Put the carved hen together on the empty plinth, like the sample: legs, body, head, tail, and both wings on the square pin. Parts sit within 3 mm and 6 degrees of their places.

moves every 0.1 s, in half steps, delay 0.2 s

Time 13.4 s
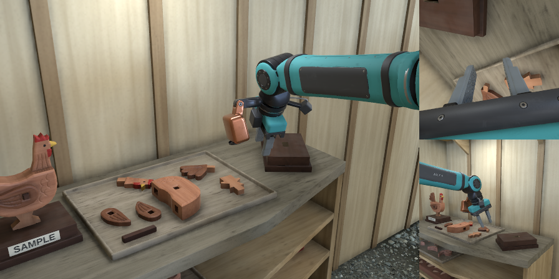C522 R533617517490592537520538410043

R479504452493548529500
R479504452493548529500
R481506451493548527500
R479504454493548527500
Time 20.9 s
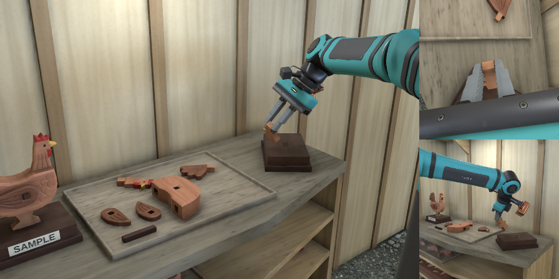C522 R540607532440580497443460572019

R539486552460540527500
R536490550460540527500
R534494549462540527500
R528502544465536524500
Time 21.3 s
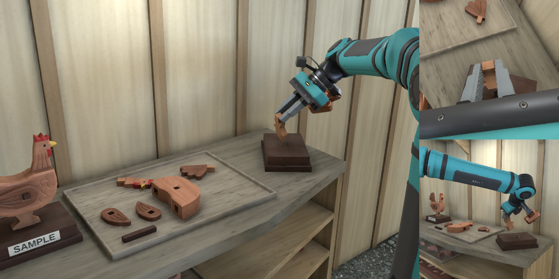C522 R547604542426568496470473592019

R520508536468532521500
R514520527476526517500
R507524519481520513500
R503522510
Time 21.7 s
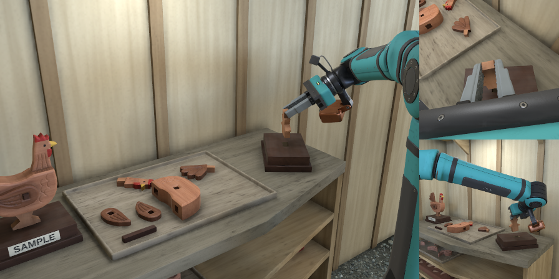C522 R553604550416555500494492599019

R501516504
hold
hold
hold
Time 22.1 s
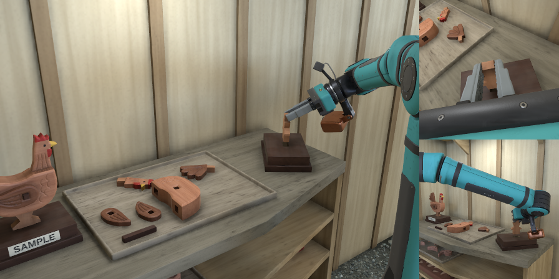C522 R554608553413550503503500600019

hold
R499502498500502500500
R499506498
R499508498
R499508498
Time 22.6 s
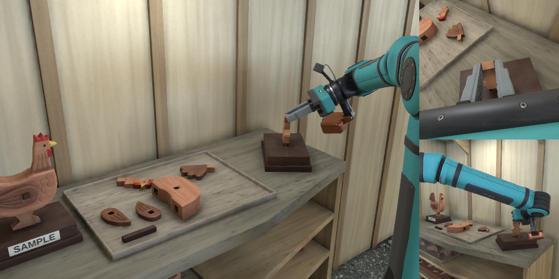C522 R554609553413550503504500600019

R499506498
R499506498
R499504498
R499506498
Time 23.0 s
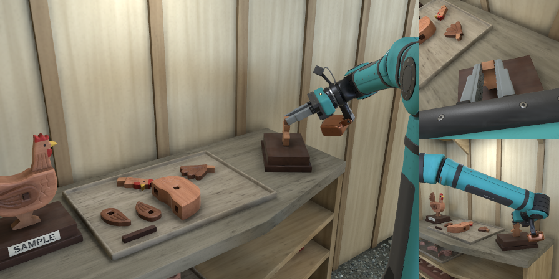C522 R554611553413550504504500600019

R499508498
R499510498
R499516496
R499520496
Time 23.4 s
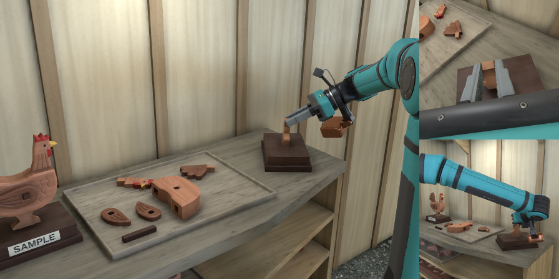C522 R554612553413550504504500600019

R499522496
R499520498
R499514498
R499510498
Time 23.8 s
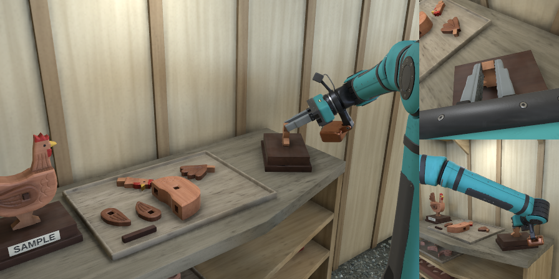C522 R554616553413550504504500600019

hold
hold
R499500496
R499498496499500498515
hold
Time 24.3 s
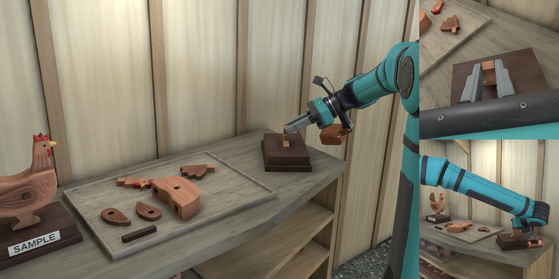C522 R554618553413550504504500600019

R499496498
hold
hold
R503494497
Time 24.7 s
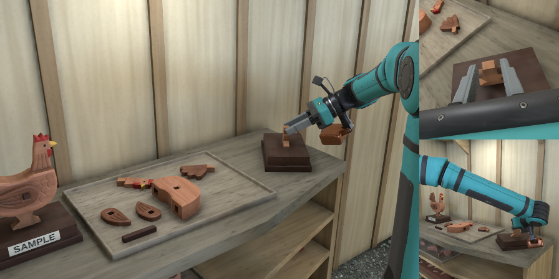C522 R554618553414550504504500600034

R510492497
R524484496
R536476496
R553466496
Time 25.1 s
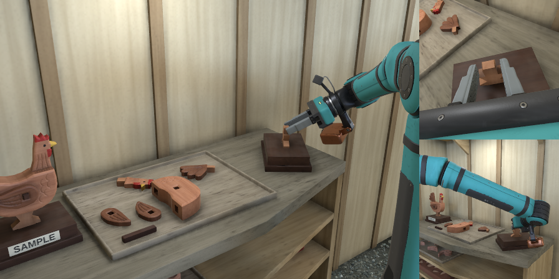C522 R554617553414550504504500600034

R561462496
R547470498
R524482498
hold
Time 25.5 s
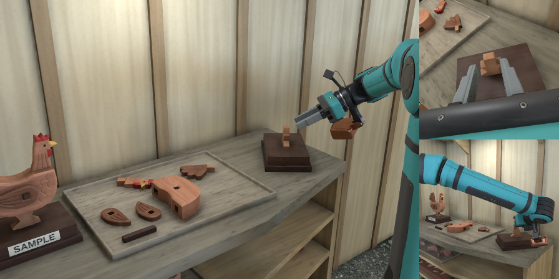C522 R563612552414550504505500600034

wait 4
R497498497
hold
hold
hold
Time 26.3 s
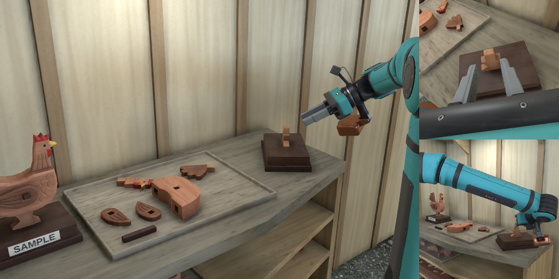C522 R566611552414550504504500600034

R501488489507492496540
R503480479514482492540
R492476463525470487540
R476482450531462483540
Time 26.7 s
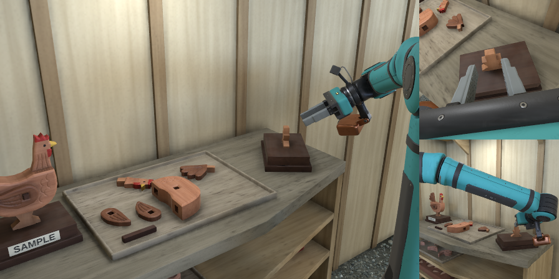C522 R566610551414551503502498600048

R458490437534456480523
R446496430536456480500
R438500423536456480500
R434502423536456480500
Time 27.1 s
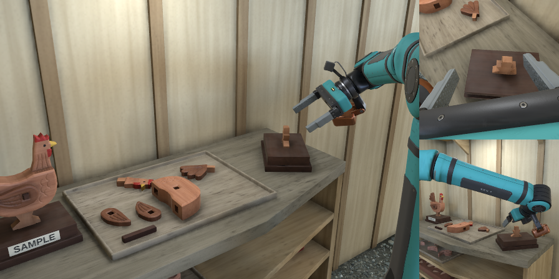C522 R561607543420560494479481596100

R431504421536456480500
R429506420537456482500
R427508420537456482500
R424508419535456482500
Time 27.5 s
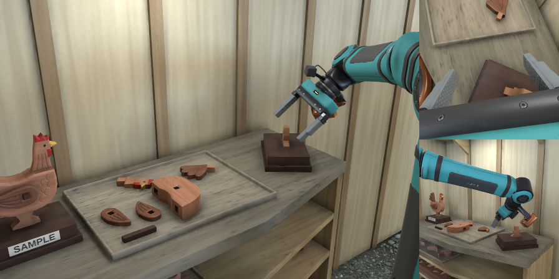C522 R549608530431571488452466581100

R425510421534458480500
R423508421535458482500
R423508421535460482500
R423510423535458482500
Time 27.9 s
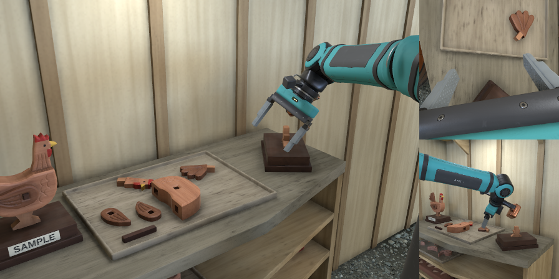C522 R536610517443581488429459557100

R423510423535460482500
R424512425535458482500
R424512425535458482500
R424512427535458482500
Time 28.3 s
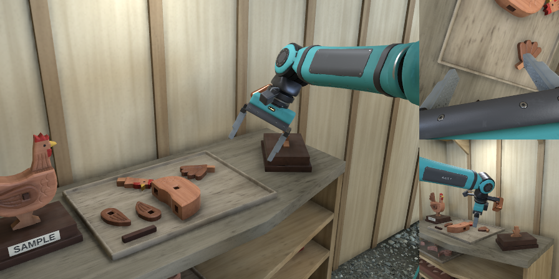C522 R522612504456589493413459528100

R425512429535460482500
R425512429535458482500
R426514433535458482500
R427516435535458482500
